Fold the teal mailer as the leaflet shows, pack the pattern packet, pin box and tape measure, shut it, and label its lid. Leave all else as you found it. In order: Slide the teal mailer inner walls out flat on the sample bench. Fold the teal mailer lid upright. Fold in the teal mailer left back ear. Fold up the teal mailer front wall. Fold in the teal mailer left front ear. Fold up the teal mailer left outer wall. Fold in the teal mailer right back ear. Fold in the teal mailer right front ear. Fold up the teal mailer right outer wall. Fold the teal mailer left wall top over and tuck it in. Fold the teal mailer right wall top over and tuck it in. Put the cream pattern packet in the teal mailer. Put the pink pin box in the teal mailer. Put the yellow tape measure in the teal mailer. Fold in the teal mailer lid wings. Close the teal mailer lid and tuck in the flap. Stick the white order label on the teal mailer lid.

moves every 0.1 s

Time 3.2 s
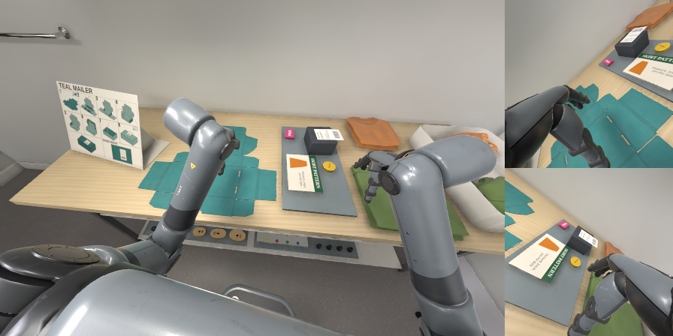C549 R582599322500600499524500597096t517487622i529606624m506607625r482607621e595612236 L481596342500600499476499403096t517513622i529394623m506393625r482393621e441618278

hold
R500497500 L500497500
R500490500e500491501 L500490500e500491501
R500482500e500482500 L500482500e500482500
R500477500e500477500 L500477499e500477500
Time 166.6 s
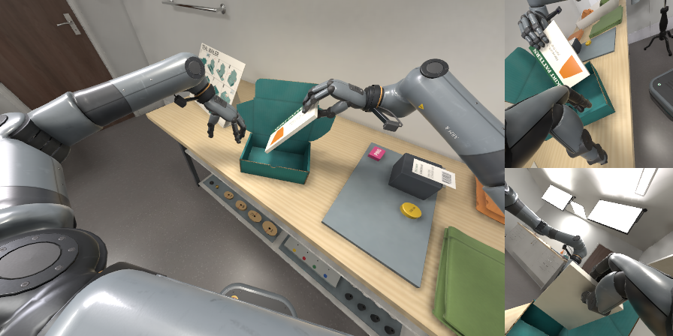C549 R543566360431570521433428520005t518539621i525560625m506560624r486561622e616564265 L477593366490599501401490505083t516503624i528405627m506403625r483403621e400550304

Li500496498
Li500496498
Rt505533482i498474487r500495499 Li500496498
Li500495498
R498504501 L503501502500502499500i500495498
R490519505500501500500 L514505511500508497500i500495498
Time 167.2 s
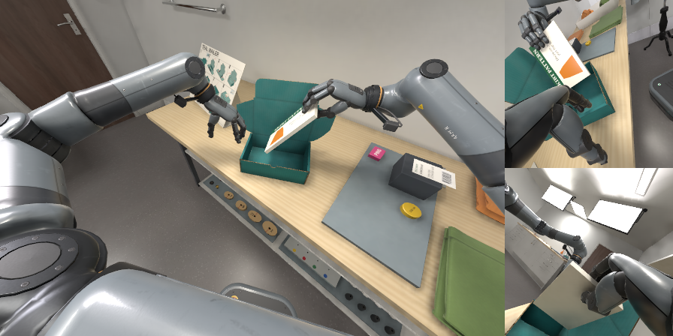C549 R543566361431570521433428520005t518539621i525560625m506560624r486560622e616564265 L477593367490599501401490505083t516503624i528405627m506403625r483403621e400550304

R482534509500502500500 L523509518499512495500i500496498
R481539511500502501500 L521511515499511496500i500496498
R484535509e491514505 L514509509500507498500i500496498
R485530505 L507505502i500496498
R485525503 L502503499i500496498
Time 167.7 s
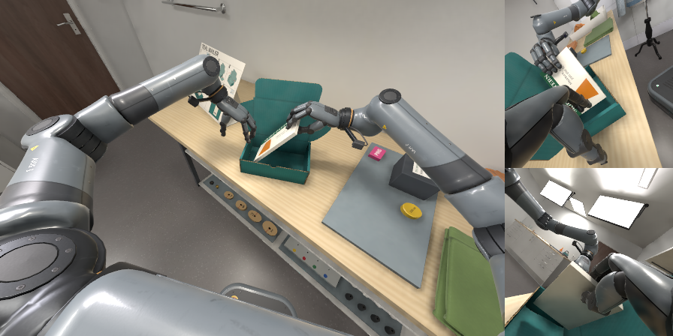C549 R534585365431569522434428522005t518539621i525560625m506560624r486560622e610573269 L486597373496600501402496521083t516503624i528405627m506403625r483403621e410555311

R486522503 L500504499i500496498
R487518504 L501505500i500496498
R488517504 L502507500i500496498
R492516502500500500500t503524489i499481492m500491496r500496499 L502509499i500496498
R504516499500498499500t501507497i500494498m500497499r500499500 L503515498i500496498
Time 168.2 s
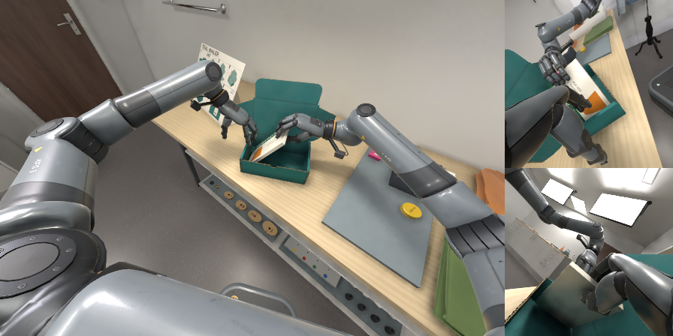C549 R527595367431569522434428522005t518539621i525560625m506560624r486560622e606578271 L487600373496600501402496521083t516503624i528405627m506403625r483403621e410557312

R515517497500497497500t500499500i500501500m500501500r500501500 L503521498i500496498
R515518497498498492500i500502500m500502500r500502500e503494502 L504525499i500496498
R509519499495499487500i500501500m500501500r500501500e505484504 L503527499i500495498
R502517500495500483500t500502499i500501500m500501500r500501500e503479509 L503526499500500499500i500495498
R499516500495500481500t500499499i500504500m500504500r500504500 L502525499i500495498
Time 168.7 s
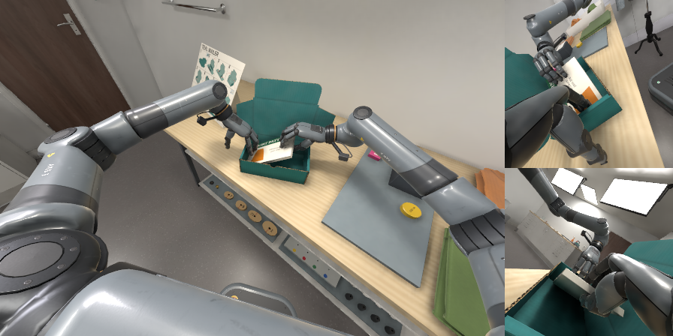C549 R533605366441579517424439522011t518534623i525562625m506562624r486562623e606574273 L489612372496600501402496521083t516503624i528405627m506403625r483403621e411562311

R498515500494500481500t500490500i501511500m500511500r499509499 L503523499i500496498
R499517500494500481500t500495500i501506500m500506500 L503521499i500496498
R500516501495500482500t500492500i501509499m500508499r499509498 L502517499i501495497
R502516502495500483500t500495500i501507499m500506499 L500516500i501494496
R504517502495500483500t500494500i501513499m500510499r499508500 L500516500i501494496
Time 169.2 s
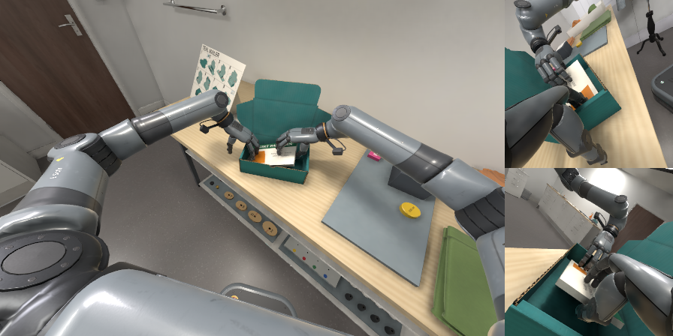C549 R535615366473596508408471526046t517513623i526575624m506576623r485574621e605566279 L490619373500600501402500521085t516503624i528402625m506403625r483403621e412566312

R506515502495500484500t500492500i501514500m500515500r499511500e494482510 L501514500i500499497
R507513501495500484500t500489499i501513501m500520500r499514500e493484510 L499512499e501498501
R507508501496500486500t500484499i501512501m500519500r499516500e493487509 Li500502500
R505505500498500491500t500482499i501510501m500512501r499514500 Li500502502
R504500501499500495500t500482498i501508500m500504501r499511500 Lm500502502
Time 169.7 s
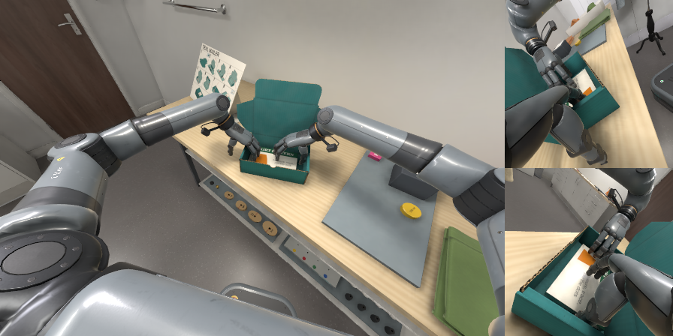C549 R539621365496600501404496527083t517499624i528596625m506601624r483594621e602559282 L491621372499600501402499521086t516504624i528402623m506400623r483403621e413566312

R501491502497501491500t500485497m500499501 Li500502502m500504502
R499481502496502486500t500487496 L499506500i500501501m500506502
R497468501496505488500i500501500r500501500
R498458499497508493500t500488496 Lm500507502
R500455498499509496500e504472497 Lm500508502
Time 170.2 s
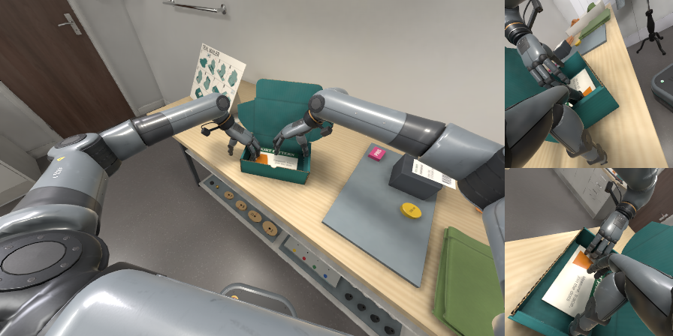C549 R538608365512599495407513534096t517488622i529600625m506601625r483600621e599549286 L491621372499600501402499521086t516504624i528403625m506399624r483403621e413566312

R500460498500508499500t500497499 Lm500509502
R498477500t500507503
Rt500509503 L496507501m500507501
R499501502499500500500 Lm500507501
R500501501
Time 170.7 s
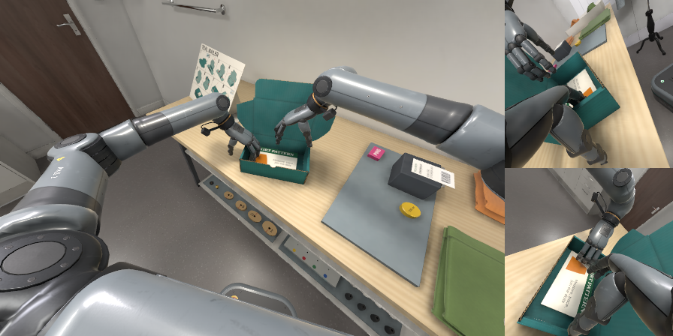C549 R537597365513599495409514540093t517490623i528600625m506601625r483600621e600543285 L491621372499600501402499521085t516504624i528403625m506402625r483403621e412566312

R505500499500502500500 L497503500m500508501
R523499491501509502500 L496490499
R542498482503515504500 L496474497499498503500m500508501
R553496476504518504500e542492453 L495457492500494502500m500499500
R554495475503518504500e536489450 L492452488500490501500t500497500i500503500m500503499r500502500
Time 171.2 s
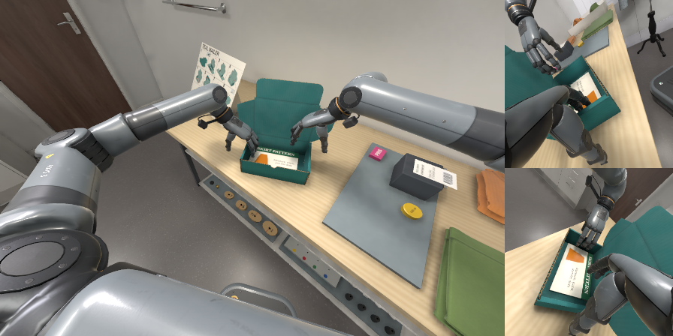C549 R552596358508600496418509557092t517492623i528600625m506601625r483600621e613541270 L489611370497600500401497517081t516504624i528403625m506409626r483403621e409561310

R551496477503518504500 L488459488498488500500t500496500i500505500m500504499r500504500
R547498481502519504500i500501500m500501500r500501500 L485469492495486500500t500496500i500505500
R543499488502519503500 L485480496492485500500t500496500i500505500m500505500r500504500
R539500494501519502500 L485488498490484500500t500496500i500505500m500505500r500504500
R534501501501519501500 L485492499490484499500t500496500i500505500m500505500r500504500
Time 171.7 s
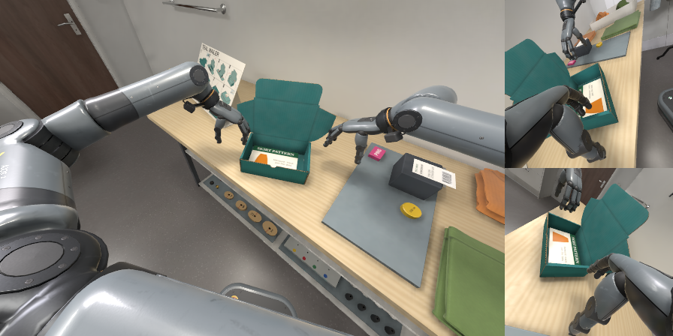C549 R577595350501600500443501582092t517492623i529602625m506601625r483601621e625538249 L482596366498599490400497491068t517497624i527411625m506415625r483408621e400553304

R529502506500519501500 L485493500490484499500t500496500i500505500m500505500r500504500e491490492
R526502510500519500500 L487494500491486500500t500497500i500505500m500505500r500504500
R524502512500519500500 L489495500492488500500t500496500i500505500m500505500r500504500
R524503512500519500500 L494497499i500505500m500505500r500504500
R525503512500519499500e499499503 Lt500496500i500505500m500505500r500505500
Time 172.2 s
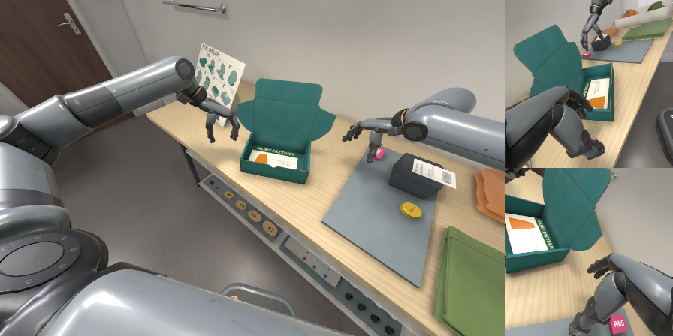C549 R590596354499600500472500596092t517492623i529601625m506601625r483601621e626538246 L476593365503597476405495469056t517493624i527418625m506422625r484414621e397549301

R524502512501519499500 L500500500500500500500t500496500i500505500m500505500r500505500
R524502513501519499500 Lt500496500i500505500m500505500r500505500
R524503512500519500500 Lt500496500i500505500m500505500r500505500
R525502512500519500500 Lt500496500i500505500m500505500r500505500
R525502512500519499500 Lt500495500i500505500m500505500r500505500
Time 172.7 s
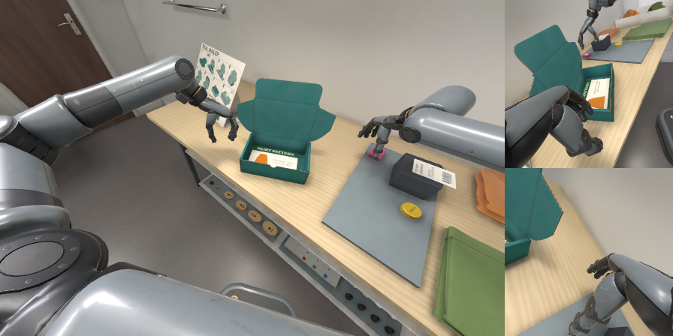C549 R605597361500600500511500599092t517492623i529601625m506601625r483601621e625539250 L476593365503597475405495469042t517486624i526426625m506431625r485422621e397549301

R524502512501520499500 Lt500495500i500505500m500505500r500506500
R523502512501519500500 Lt500495500i500505500m500505500r500506500
R524502512500519500500 Lt500495500i500505500m500505500r501506500
R524502512500519499500 Lt500494500i500505500m500506500r501506500
R524502512500519499500 Lt500494500i500505500m500506500r501506500
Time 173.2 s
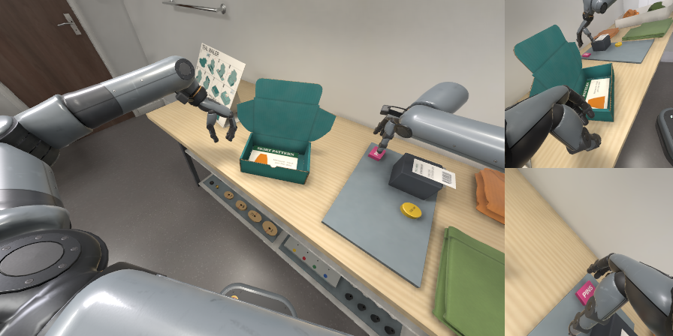C549 R618598368500600500545500589092t517492623i529601625m506601625r483601621e622542256 L476593365503597476405495469026t517479624i525434625m506439625r485431621e397549301

R524502512500519499500e492502517 Lt500494500i500505500m500506500r501506500
R524502512501519499500 Lt500494500i500505500m500506500r501506500
R521502510501516499500 Lt500494500i500505500m500506500r501506500
R515502508500512500500 Lt500494500i499505500r501506499
R508500504500507500500 Lt500494500i499505500r501506499
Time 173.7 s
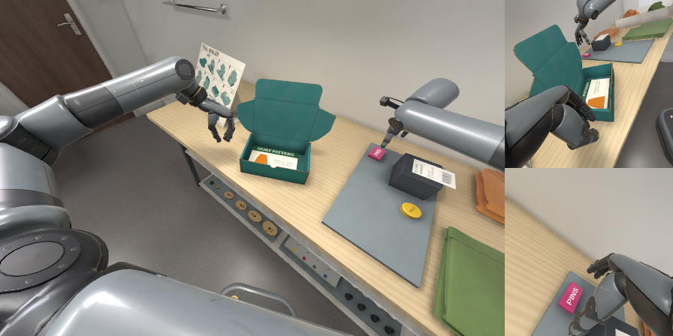C549 R629600374500600500570500571092t517492623i529601625m506601625r483601621e618544265 L476593365503597476405495469009t517470624i525441625m506448625r486441621e397549301

Lt500494500i499506500r501506500
Lt500494500i499506500
Lt500494500r500504500
Lt500494500
Lt500497499i500502499m500501499
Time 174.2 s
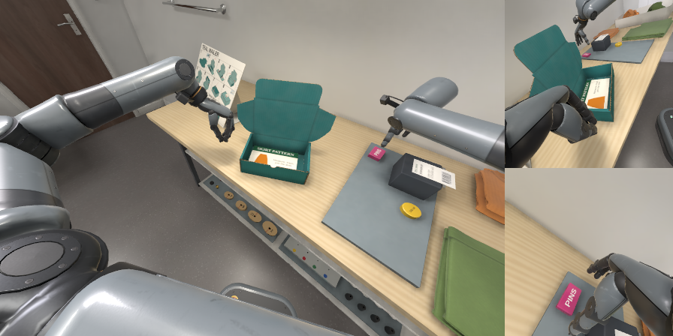C549 R630600374500600500572500569092t517492623i529601625m506601625r483601621e618544265 L476593365503597475405495469000t517462624i524448625m506449625r487448621e397549301

R500500500 L501500500t500493497i500504498m500502499
Lt501490496i500506497m500503498
Lt500496499i500503499m500501500
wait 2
R501503501i500499500m500499500
R504522503
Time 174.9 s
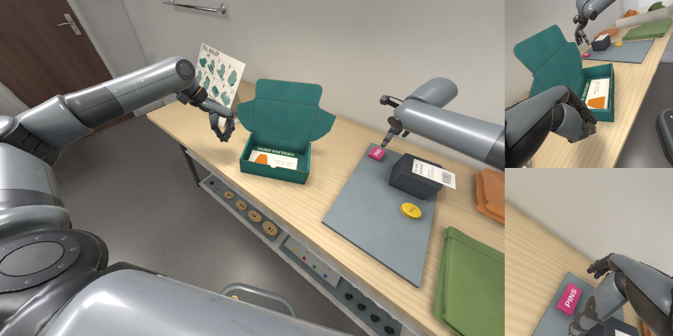C549 R630600374500600500572500569092t517492623i529601625m506601625r483601621e618545265 L476593365503597476405495469000t516460623i524449625m506450625r487448621e397549301

R508541505t499502500i500498500m500498500r500498500
R507546505
R505538504t500502500i500498500m500498500r500498500e495514507
R502529502t500505501m500499500
R500522500t500501500m500499500r500499500
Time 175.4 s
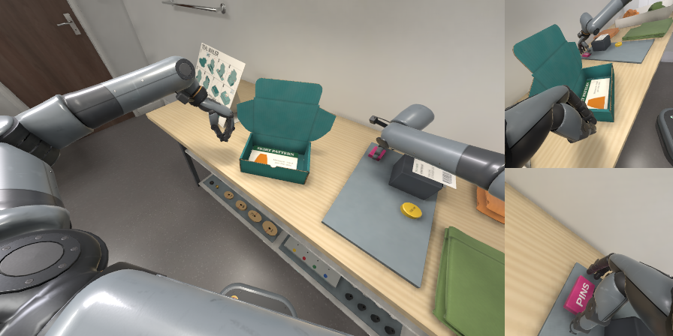C549 R633620376500600500572500569086t517495624i528598625m506599625r483599621e615553269 L476593365503597475405495469000t516460623i524449625m506450625r487448621e397549301

R500514499
hold
hold
Rt500503500i500498500m500497500r500497500
Rt500509500i499492500m500491500r501492500
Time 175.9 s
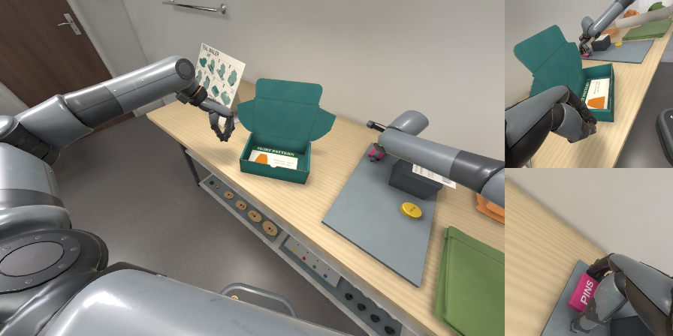C549 R633623376501600501572499569085t517496623i528597625m506598624r483598621e615554269 L476593365503597476405495469000t516460623i524449625m506450625r487448621e397549301

Rt500512500i499489500m500487500r501488500
Rt500511500i499489500r501488500
Rt500506500i500496499m500493500r500495500
Rt500501500i500501500m500495500r500497500
Ri500502500m500495500
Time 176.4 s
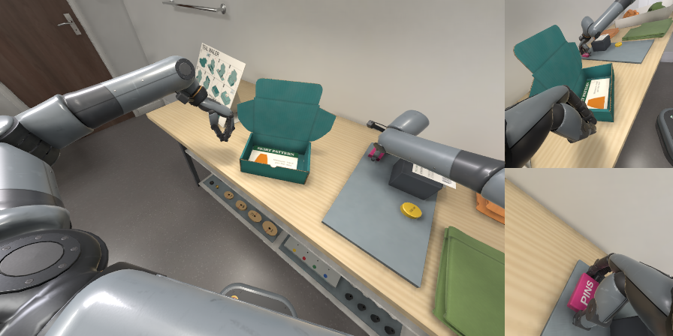C549 R633623376501600501572499569068t516504623i527589625m506589624r484585621e615554269 L476593365503597476405495469000t516460623i524449625m506450625r487448621e397549301

hold
Rt501507500i500495500m500499500r500498500
Rt501514500i499492500m500497500
Rt501519500i499490500m500495500
hold
Ri499489500m500493500r500499500
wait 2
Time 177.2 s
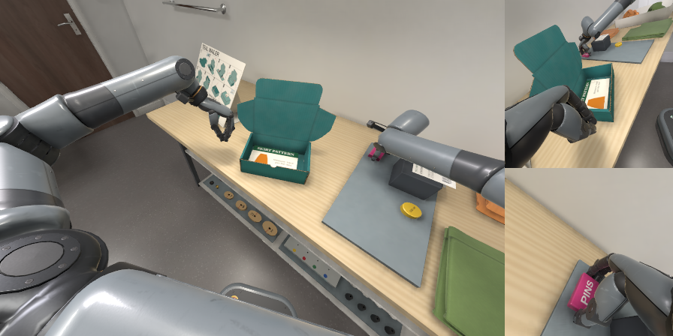C549 R633623376500600500572500569065t516506624i527587625m506589624r484582621e615554270 L476593365503597476405495469000t516460623i524449625m506450625r487448621e397549301

hold
R500502499
R500498499
R500493499
R500484500
R500479500
R500484500
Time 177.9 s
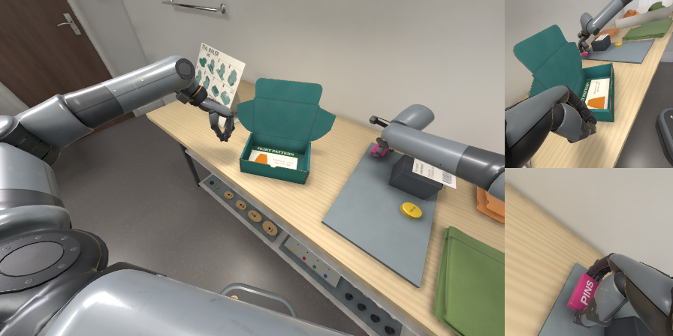C549 R633617376500600500572500569065t516506624i527587625m506588624r484582621e616552268 L476593365503597475405495469000t516460623i524449625m506450625r487448621e397549301

hold
hold
hold
hold
R499477499500492500500
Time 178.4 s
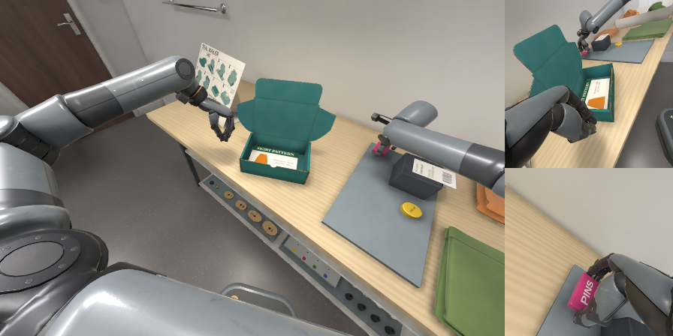C549 R633616376500600500572500569065t516506624i527587625m506588624r484582621e616551268 L476593365503597475405495469000t516460623i524449625m506450625r487448621e397549301

R498455499500485500500
R494452495500482500500e509475485
R488466491500482500500
R481482487500481500500
R474494484500481501500
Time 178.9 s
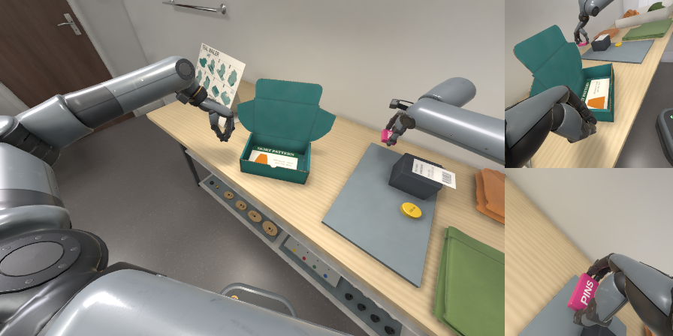C549 R628598373501600500547499588065t516506624i527587625m506588624r484582621e621542260 L476593365503597475405495469000t516460623i524449625m506450625r487448621e397549301

R471499481499481501500
R470500480499481500500
R470501480500480500500
R470501481500480501500
R470501481499481501500
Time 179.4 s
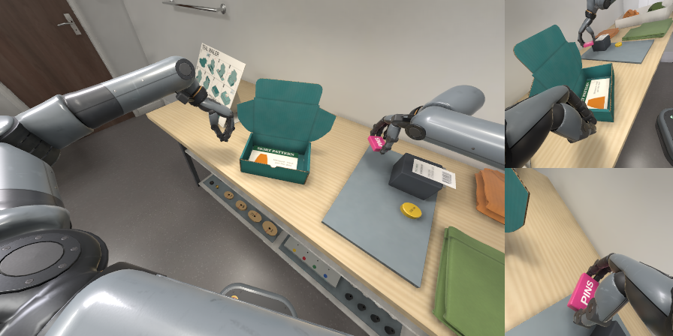C549 R612597363501600501512499599065t516506624i527587625m506588624r484582621e625540249 L476593365503597475405495469000t516460623i524449625m506450625r487448621e397549301

R470502480499481501500
R470501480499481501500
R470500481500481501500
R469501482500481500500
R467501484499481500500e500495497
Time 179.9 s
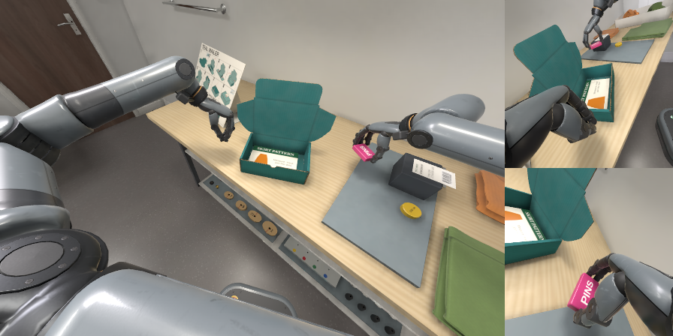C549 R595598352501600501477500597065t516506624i527587625m506588624r484582621e626538243 L476593365503597475405495469000t516460623i524449625m506450625r487448621e397549301

R464500490499481501500e498495505
R460499496500482501500e497500512
R454500503500484500500
R450499508499484500500
R448498512499484500500
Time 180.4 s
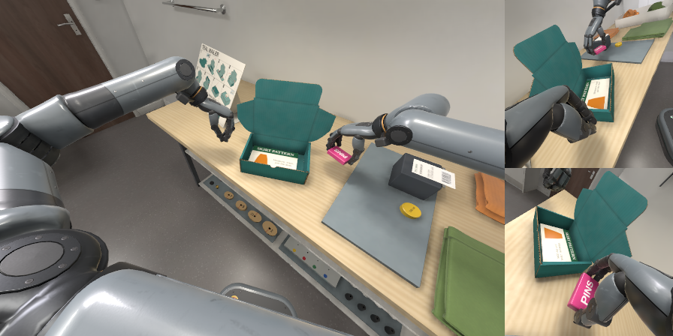C549 R573598351500600500447500585065t516506624i527587625m506588624r484582621e624539251 L476593365503597476405495469000t516460623i524449625m506450625r487448621e397549301

R446498514500485500500
R446499515500486500500e481506538
R446498515501485501500e477504539
R446498514500485501500e475505537
R446498514500485500500e471506537
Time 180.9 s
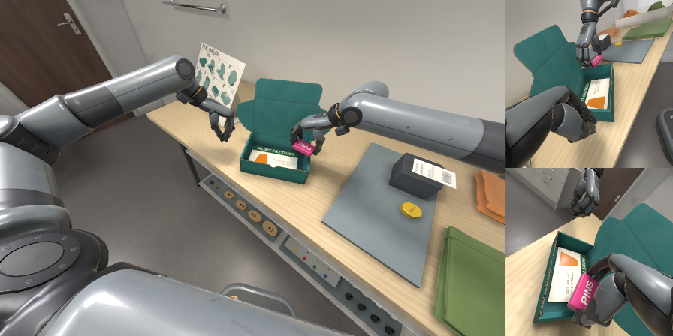C549 R543597359500600499425501566065t516506624i527587625m506588624r484582621e613542271 L476593365503597476405495469000t516460623i524449625m506450625r487448621e397549301

R446498515501485500500e468505535
R447500514501485500500
R453506513501486500500
R463516511500487500500
R478530509500489501500t503517499
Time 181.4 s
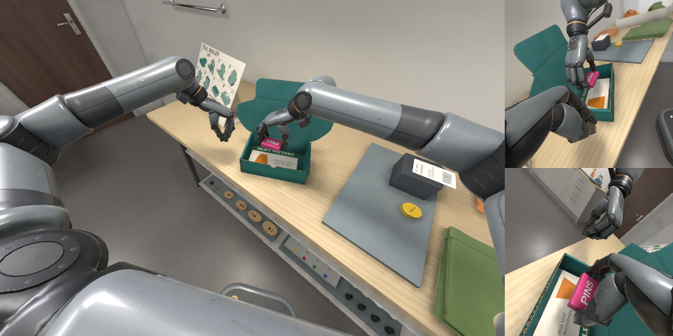C549 R518600366501600499410501544065t516506624i527587625m506588624r484582621e595547288 L476593365503597476405495469000t516460623i524449625m506450625r487448621e397549301

R491541507501491501500
R499542505501494501500e489521505
R501535503500496500500e492516502
R500527501e495513500
R499521500t501513500i499492500m500496500e496510501
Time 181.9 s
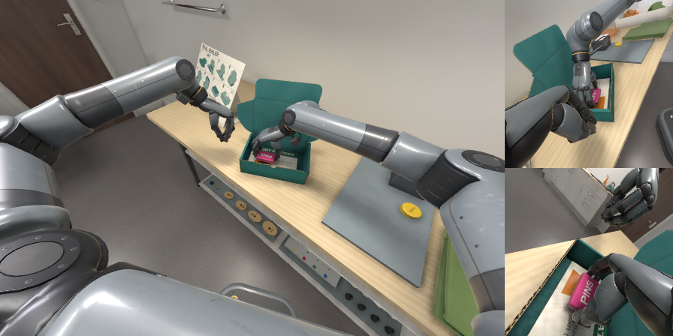C549 R515620369500600499406500534065t517506624i527587625m506588624r484582621e588558291 L476593365503597475405495469000t516460623i524449625m506450625r487448621e397549301

R500512500501500500500t500504500i500497500m500499500
Rt500499500i500501500m500501500r500501500
Rt500499500i500502500m500502500r500502500
Rt500499500i500502500m500503500r500503500
Rt500498500i500503500m500503500r500503500
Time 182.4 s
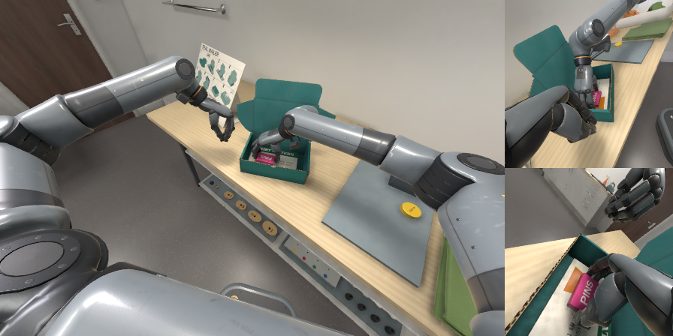C549 R515622369500600501406499534068t517504624i527589625m506589624r484584621e588559291 L476593365503597476405495469000t516460623i524449625m506450625r487448621e397549301

Rt500494500i501506500m500507501r499507500
Rt500492500i501510500m500510501r499512500
Ri501510500m500510501
Rt500498500i500503500m500511500
Ri500498500m500509500
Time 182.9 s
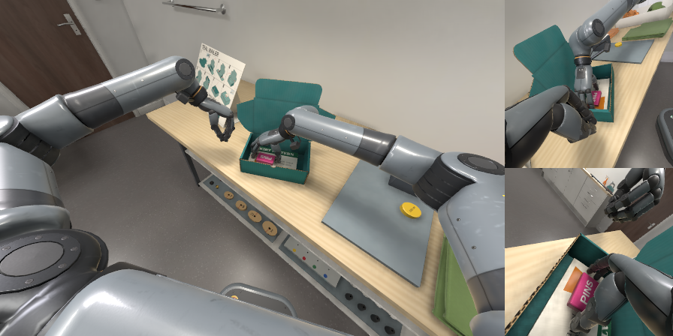C549 R515622369499600501406499534085t517496624i528599625m506596624r483596621e588559291 L476593365503597476405495469000t516460623i524449625m506450625r487448621e397549301

Rt500501500
R500503499m500502501
Rt500504501m500498501
Rt500509501i500497500m500495500
R500500499t500512501i500495501m500494500
R500484497i500495501
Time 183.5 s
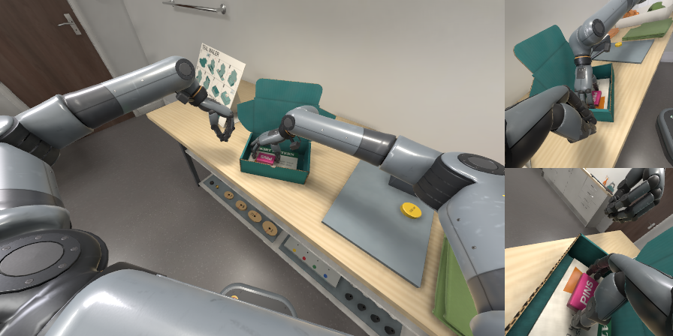C549 R515622369500600501406499534076t517502624i528594625m506597624r483596621e589559291 L476593365503597476405495469000t516460623i524449625m506450625r487448621e397549301

R500464496t500505500
R501451496t500490499i500504499m500502500
R505451494e510475496
R512467494499501500500
R510487496i500502500 L501500500
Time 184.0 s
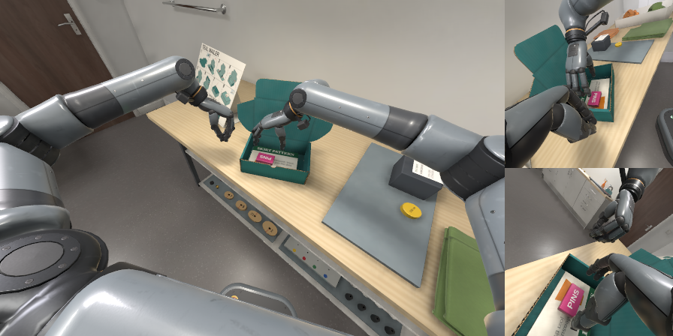C549 R517601367500600500406500535082t517498624i528596625m506596624r483596621e594549289 L476593365503597476405495469000t516460623i524449625m506450625r487448621e397549301

hold
L500500500
L499500500
R500499499
R513498495500501500500
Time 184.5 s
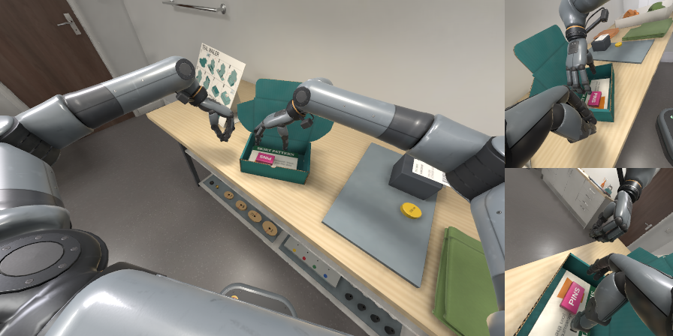C549 R518601366500600500406500535083t517497624i528597625m506596624r483596621e594549288 L476593365503597475405495469000t516460623i524449625m506450625r487448621e397549301

R529496490500503500500
R540495486500504500500
R542494485500504500500
R545495484500505500500e529493473
R549497483499505500500e529491468
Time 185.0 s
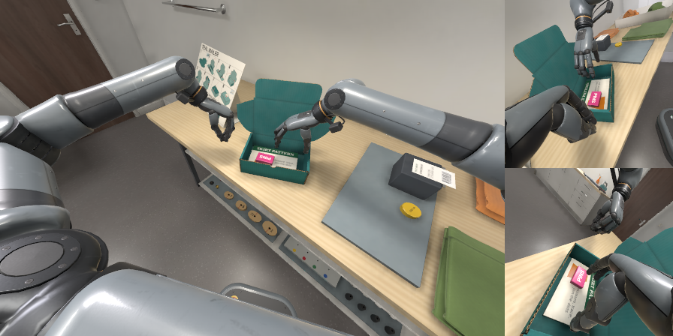C549 R538599359500600500409500541083t517497624i528597625m506597624r483596621e609547277 L476593365503597475405495469000t516460623i524449625m506450625r487448621e397549301

R552498482499505500500
R553499482499505500500
R553498481500505500500
R553498480500505500500t500501500m500499500r500499500
R551499478499505500500t500504500i500496500m500496500r500496500e516490463
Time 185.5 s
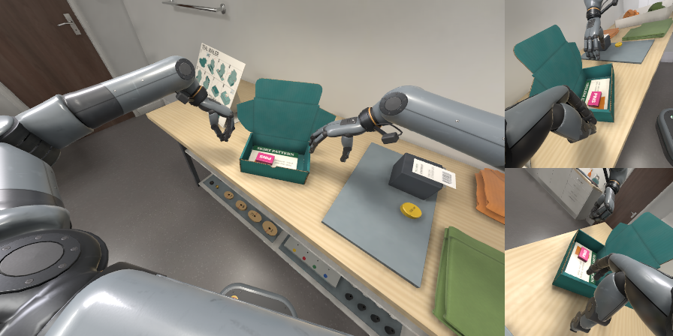C549 R564597350500600501413499549083t517497624i528597625m506596624r483596621e622544257 L476593365503597475405495469000t516460623i524449625m506450625r487448621e397549301

R550500477499505500500e513488463
R549500474499505500500t499500500i500501500m500499500
R547501471499505500500t500505500i500498500m500498500
R546502469499505500500t500499500i500501500m500499500
R546502468500505500500t500506500i500496500m500498500
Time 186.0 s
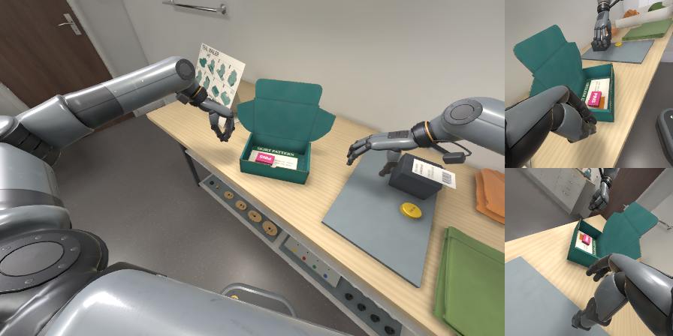C549 R590598336500600500418500557075t517502624i528594625m506593624r483593621e628538236 L476593365503597475405495469000t516460623i524449625m506450625r487448621e397550301

R545502468500505500500t500499500i500499500m500501500
R545502468499505500500m500501500
R545503468499505500500
R546503467499505500500
R544502468499505500500
